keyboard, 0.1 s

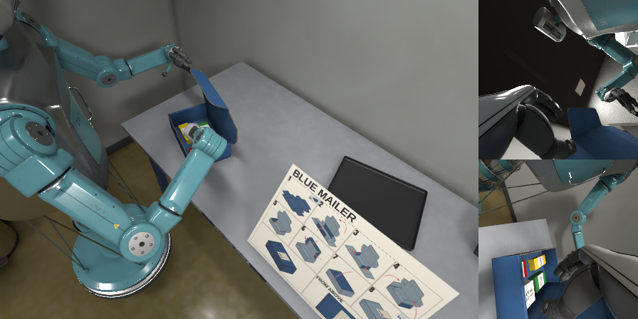R -108 694 629, 26 82 51, -77 -14 62, 47, tips 15 16 124, 21 78 126, 4 78 125. L -177 614 917, 72 16 -67, 20 88 43, 47, tips 15 -16 124, 21 -78 125, 5 -79 125. Base. Camera 1622, 1 79 62, 100 -1 0

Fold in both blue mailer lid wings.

R> d7 r5 s2 i3 q2 l2 L> a4 f1 w3 i4 l2
